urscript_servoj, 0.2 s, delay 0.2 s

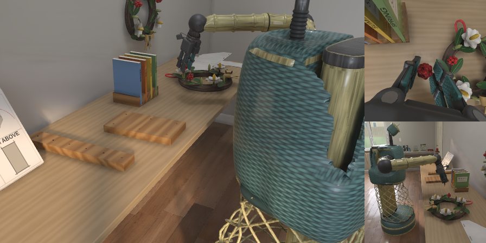R joints 106 57 79 109 81 77 54, 784 -287 168, 36 -1 -93, -1 -100 0, 33. Torso joints 559. Base. Camera -457 965 684, 64 -64 -43, -70 -71 2
servoj([1.8439, 0.9945, 1.3786, 1.9104, 1.4223, 1.3381, 0.9496])
rq_move(179)
set_torso([0.559])
set_base([0.000, 0.000, 0.0000])

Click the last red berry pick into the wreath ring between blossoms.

servoj([1.8324, 1.0213, 1.3688, 1.7465, 1.4138, 1.3293, 0.8806])
rq_move(255)
set_torso([0.560])
set_base([0.000, 0.000, -0.0001])
